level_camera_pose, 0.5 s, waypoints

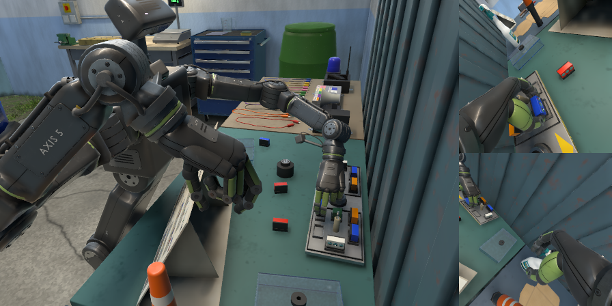R -26 278 367, 0 100 0, 100 0 -5, 35, tips 15 22 124, 24 72 125, 7 72 125, -10 40 66, -22 39 60. L 244 601 755, -1 100 -1, 33 1 94, 39, tips 15 -21 124, 24 -75 125, 7 -75 125, -10 -42 56, -22 -41 51. Base. Camera 660, -2 48 88, 100 5 0
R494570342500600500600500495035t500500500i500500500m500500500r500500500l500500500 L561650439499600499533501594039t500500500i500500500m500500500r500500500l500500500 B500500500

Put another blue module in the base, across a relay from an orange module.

R494570342500600500600500495036t500499500 L561654439499600499533501595024t502481495i499510498m499510497l501500500
